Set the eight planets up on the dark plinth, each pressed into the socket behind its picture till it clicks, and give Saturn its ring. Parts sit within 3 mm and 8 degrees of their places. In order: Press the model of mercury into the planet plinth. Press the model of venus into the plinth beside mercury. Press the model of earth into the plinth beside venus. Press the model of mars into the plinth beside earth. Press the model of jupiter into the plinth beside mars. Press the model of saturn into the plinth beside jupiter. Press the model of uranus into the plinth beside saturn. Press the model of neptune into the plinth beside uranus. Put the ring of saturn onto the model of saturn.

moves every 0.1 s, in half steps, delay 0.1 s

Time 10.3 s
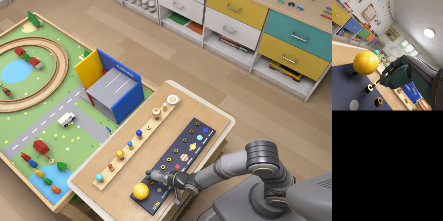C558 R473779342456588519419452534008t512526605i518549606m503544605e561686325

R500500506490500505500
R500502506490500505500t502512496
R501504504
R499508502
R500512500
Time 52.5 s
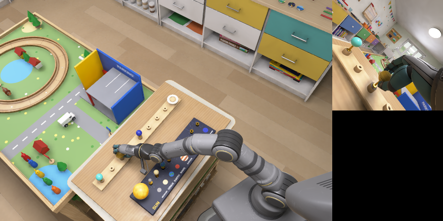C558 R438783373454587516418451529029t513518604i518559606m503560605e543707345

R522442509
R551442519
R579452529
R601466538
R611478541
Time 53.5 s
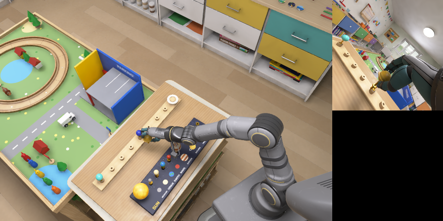C558 R473768385454587517418451530028t513518604i518559606m504559606e571689348

R621506529
R618510524
R615514519
R602520513
R584524506
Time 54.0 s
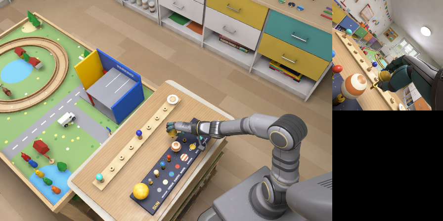C558 R500770391454587517418451530028t513518604i518559606m504559606e583684343

R554528501
R527530500
R508524500
R502516501
R499506502500502500500
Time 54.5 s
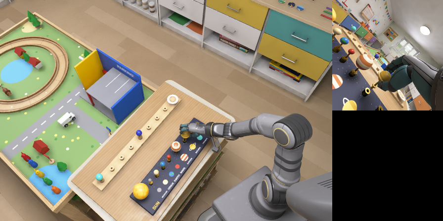C558 R512775391454587516418451530028t513518604i518559606m504559606e586684345

hold
hold
hold
R498502499504500501500
R496504499508500502500
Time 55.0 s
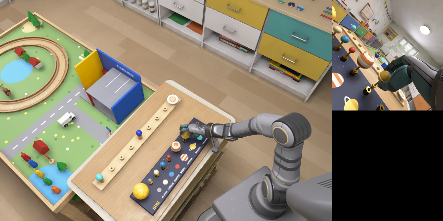C558 R512777392454587517418451531028t513518604i518559606m504559606e586684346

R498508499
R500508500
R500512500
R500514500
R499514502
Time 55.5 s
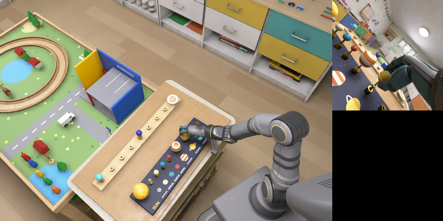C558 R512779391453586520419449529028t513518604i518559606m504559606e585685348

R501514502t500509499i499493499m500497499
R501510502t500503500i500498500m500499500
R502506501t500499500i500501500m500501500
Ri500501500m500501500
R502498499t500498500i500502500m500502500
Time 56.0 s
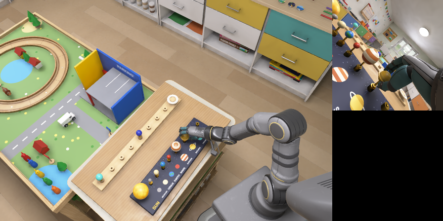C558 R512782391453586520419449529031t513517605i518561606m504560606e585687351

Rt500498500i500502500m500502500
R504494499t500495500i500507500m500506500
R509488497i500505499m500505499
R518480495
R526482491t500499500
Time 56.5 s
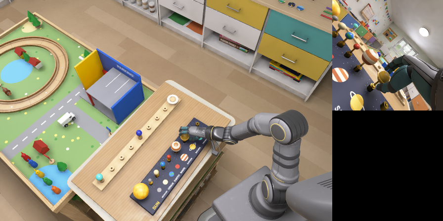C558 R513780391453586520419449529041t513512605i518566606m504566605e585686349

R530490490
R523504494
R513514498
R504520499
R504522499
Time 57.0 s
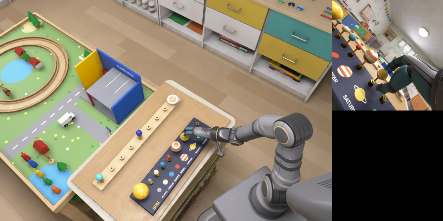C558 R518779389453586520419449529043t513512605i518567605m504568605e587684346

R502526499m500497501
R502528499i499497500
Rm500492501
Ri499493501m500490501
Ri500491501m500487501
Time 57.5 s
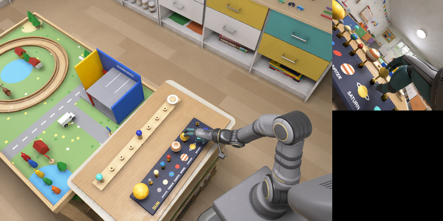C558 R519781389451584521420446528049t513512605i518572605m503575605e587686349

Ri500490500m501486500
Ri500489499m501484500
Ri500488499m501483499
R498522501m501483499
Ri500488499m501482499
Ri499487499m501481499
Ri499487498m500480498
Ri499487498m500480498
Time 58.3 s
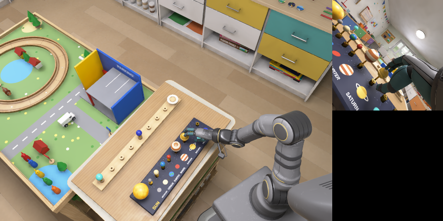C558 R519780389450584522421445528046t513512605i518569606m503572606e587686349

R496506501i499487498m501479497
R491482503i500492499m501488499
R475452499i500498500m501493499
R459424490497498495500
R435422474499496498500i500505501m500505500
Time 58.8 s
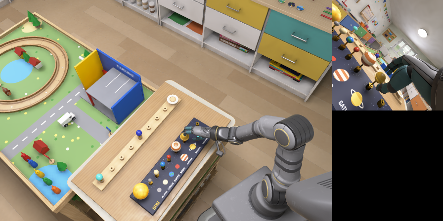C558 R516775389452586520419448529038t513512605i518563605m504561605e587684343

R415436463m500505500
R401458454498496499500i500502500
R396472451498496501500
R394484448499494502500i500501500
R395492446499494502500
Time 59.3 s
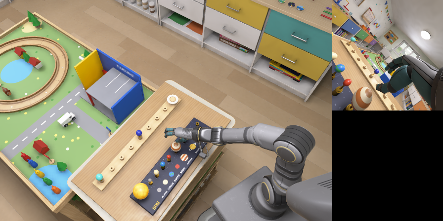C558 R495763379452586517418449527042t513512605i518567605m504567605e583680332

R395498446
R395502446500496500500
R395504446500494500500
R395508446498494501500
R395510446498494501500
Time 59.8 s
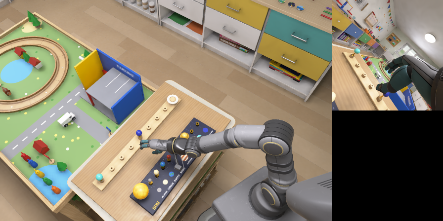C558 R469763366452586515417449523043t513512605i518567605m504567605e574684340

R397514447
R396516449499496502500
R396516449499496502500
R396518451499496502500
R399520454
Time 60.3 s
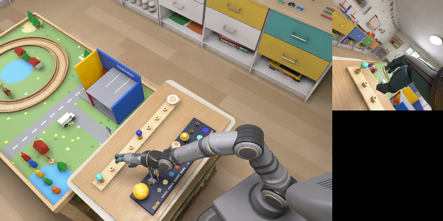C558 R445767353451586512416450521043t513512605i518567605m504567605e556693341

R409524461499498502500
R422524469
R444524484501498502500
R464522496
R482518505
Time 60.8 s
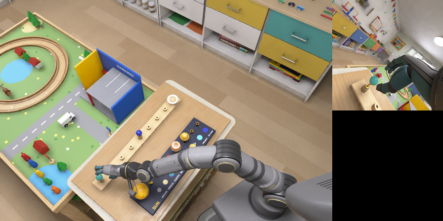C558 R427772345451586511416450519043t513512605i518567605m504567605e540705335

R491512504
hold
R499500502
hold
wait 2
R493514504
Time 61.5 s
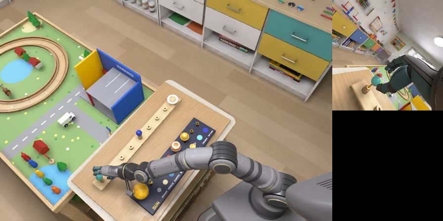C558 R424775345450586511416449519043t513512605i518567605m504567605e538709335

R483530508t500502500i500497500m500498501
R477542508t500504499m500499500
R477540508t500502500i500498500m500498500
R482532505t500505500i500495500m500495500
R488520505i500495500
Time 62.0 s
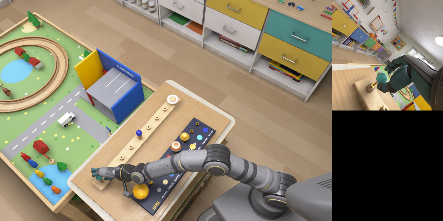C558 R419782346450586511416449519038t513515604i518565605m504565605e534715336

R495508503t500504500i500494500m500495500
R499502502t500504500i500494500m499495500
Rt500504500i500494500m499495500
Rt500499500i500499500m500495500
Rt500499500m500495500
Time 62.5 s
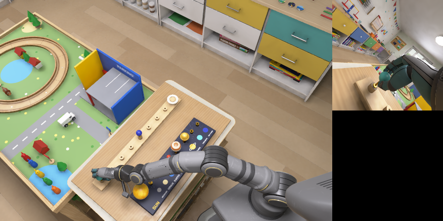C558 R418784347450586511416449519026t513519605i518558606m503558605e533719336

Rt500506499i500495499m500499499
Rt501511498i500492498m500499499
Rt501511498
Rm500498499
R501496502m500497499
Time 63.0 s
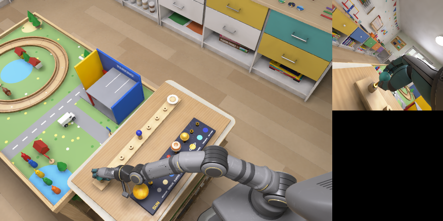C558 R418784347450586511416449519024t513519605i518556605m503557605e533719336

R501484502t501510498
R505466506
R515446506498502499500i499493498
R530434511498504499500t501511497
R557434525500506500500
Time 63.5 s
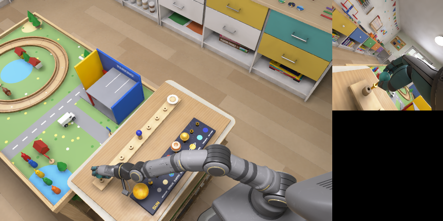C558 R420778347450586511416449519024t513519605i518556605m503556605e534715336

R586444542500506500500
R602458557500508500500t501512498i500492498
R608470565500508500500i500491498m501497499
R606478571500508500500
R608482573500510500500t501513497
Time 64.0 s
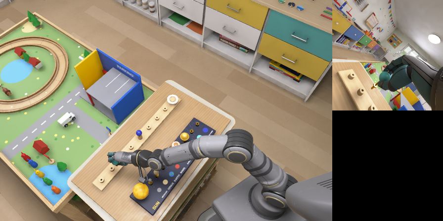C558 R440767358450586514418448524024t513520605i518556606m503556605e549698340

R607486575501512498500
R607488575499512498500
R607492577498512499500
R607494577500512500500
R607496575500512500500e565478505
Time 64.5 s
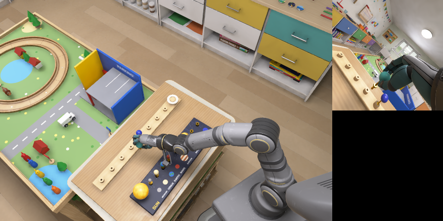C558 R465764376452586518420449532024t513520605i518556606m504557605e566689344

R608498571501512498500
R609502570500512500500
R610506566498510499500
R612510564498510499500
R614516560501510498500
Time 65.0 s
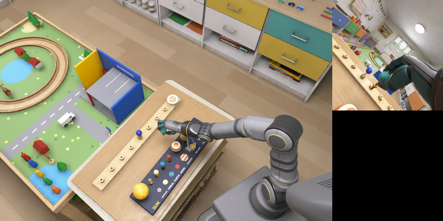C558 R490764392454586523424449539024t513520605i518556606m504557605e580684343

R614522552500510500500
R613530542500508500500
R602536530500508500500
R585540517
R556540508
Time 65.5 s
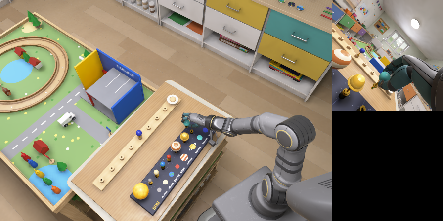C558 R516771402456586526427448544024t513520605i518556606m504557605e587683342

R530536503498502499500
R510526501
R502516501
hold
R499502502
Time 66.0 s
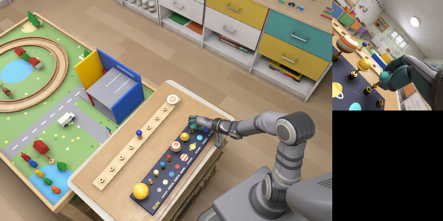C558 R522777403456586526427449545024t513520605i518556606m504557605e589685347

hold
Rt502513497
hold
hold
R495502503
R493504504499500498500
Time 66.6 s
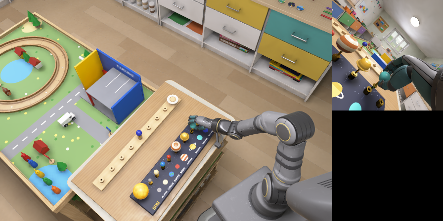C558 R521777403456586526427449545024t513520605i518556606m504557605e589685348

R493506504
R498508501
R500512500
R500514500
R500514500
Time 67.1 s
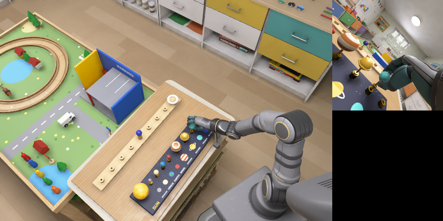C558 R520779403457587526426450546024t513520605i518556606m504557605e589686350

R499514502t502510498i499493498m500497499
R500510500t501503500i500498500m500499500
Rt500499500i500501500m500501500
R507492496i500501500m500502500
R515480492t500498500i500502500m500502500
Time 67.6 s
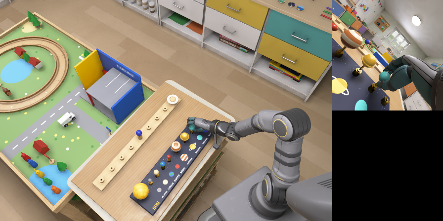C558 R520782403457587526426450546027t514518605i519557606m504557605e589687352

R523480486t500498500i500502500m500503500
R526486483t500496500i500506500m500504500
R520500487t499498500i500504500
R512512495
R507520498
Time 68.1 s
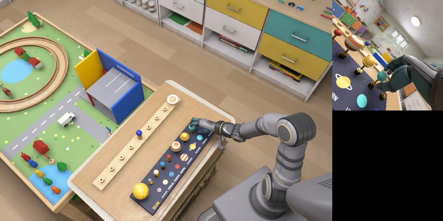C558 R525779400457587526426450546035t513515605i519563606m504562605e590684346

R504524499t500501500i499500500
R502526499
R502528501i499499499m500495500
Ri499497499m500492500
Rm500490500
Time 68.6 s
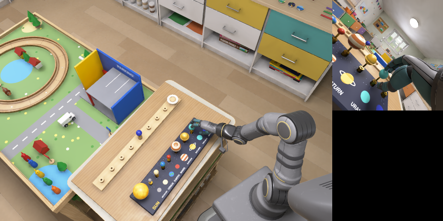C558 R526781399455585527427447544040t513516605i518567606m503570605e590686350

Ri499494499m500488500
Ri499493499m500487500
Rm500485500
R499518504i499492499m501484500
R496498505i499491499m501483500
R488474507t500496499i499496499m501487500
R467450511t500496500i499499500
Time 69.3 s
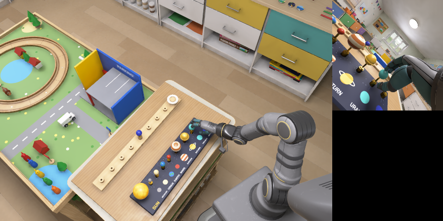C558 R526780400455585527427447544036t513516605i518563605m504567606e590686349

R444432513497498497500i500505501m500497499
R415440506499496498500i501506501m499507500
R392458498499496498500m499509500
R381478486499496498500m500508500
R381490478501494498500
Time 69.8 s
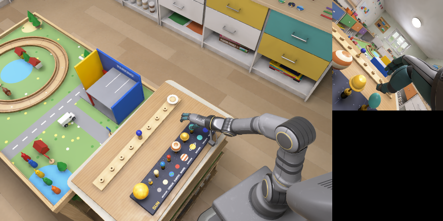C558 R511769401457587525425451544039t513512605i518566605m503562605e586683341

R381496473500494500500m500502500
R381502473500494500500
R380506477501496498500
R384512485501496498500
R397518495
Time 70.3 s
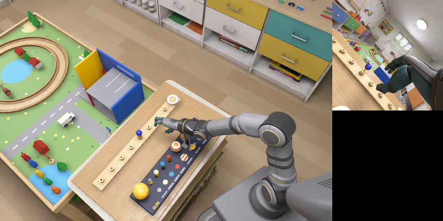C558 R483768395457588523423452541042t513512605i518566605m503567605e575687348

R415522504500498500500
R443524510
R465522513
R485518510
R494512507
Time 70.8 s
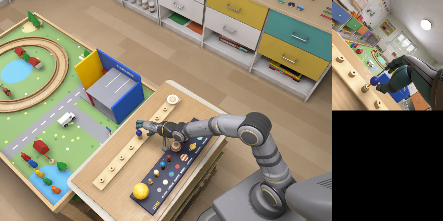C558 R465772395458588522421453540042t513512605i518566605m503567605e563695353

hold
hold
hold
R493516504
R485532508500498500500t500503500i500498500m500498500
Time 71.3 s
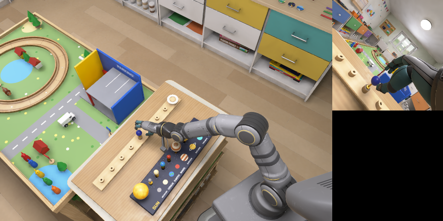C558 R463775396458588522422452540042t513512605i518566605m503567605e561697354

R480542511t500504500i500497500m500499500
R482542511t500502500i500498500m500498500
R487532509t500505500i500495500m500495500
R492522506t500505500i500495500
R497510503t500505500i500494500m500495500
